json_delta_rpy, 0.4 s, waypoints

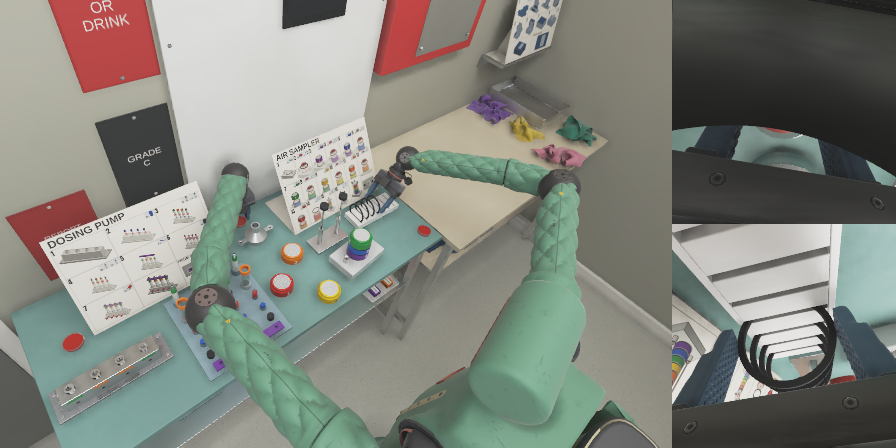R 780 -461 47, 2 57 -82, -100 3 0, 75. L 1014 -12 18, 0 0 -100, -8 -100 0, 53. Base. Camera 130 460 1152, 44 -49 -75, -64 -76 12

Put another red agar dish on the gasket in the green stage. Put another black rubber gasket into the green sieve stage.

{"right": {"position": {"x": 0.5, "y": -0.2, "z": 6.7}, "rotation": {"roll": -0.1, "pitch": 0.0, "yaw": -0.1}, "grip": 0.65}, "left": {"position": {"x": -0.3, "y": 0.4, "z": 4.4}, "rotation": {"roll": -0.1, "pitch": -0.1, "yaw": 0.0}, "grip": 0.43}}
